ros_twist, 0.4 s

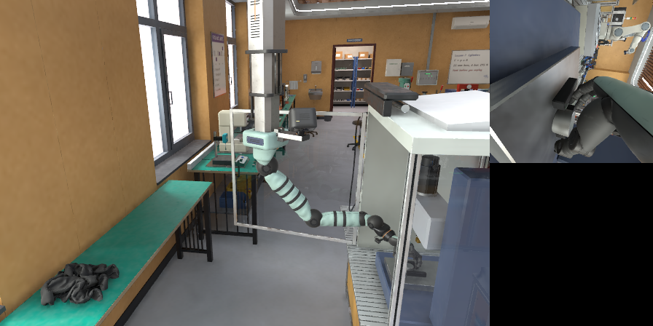R 666 208 896, 51 -64 -58, 78 62 0, 67, tips 15 6 124, 24 88 125, 5 88 125, -11 40 66, -27 37 60. Base. Camera 1057 -1261 1825, -66 69 -30, 73 69 -3

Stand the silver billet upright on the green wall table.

twist: {linear: {x: 0.007, y: -0.008, z: -0.010}, angular: {x: 0.00, y: 0.00, z: 0.00}}
gripper: {position: 0.064}
thumb: {thumb_x: 0.000, thumb_y: 0.008, thumb_z: 0.000}
index: {index_x: 0.000, index_y: -0.005, index_z: 0.000}
middle: {middle_x: 0.000, middle_y: -0.005, middle_z: 0.000}
ring: {ring_x: 0.000, ring_y: 0.000, ring_z: 0.000}
little: {little_x: 0.000, little_y: 0.000, little_z: 0.000}
cmd_vel: {linear: {x: 0.000, y: 0.000}, angular: {z: 0.000}}
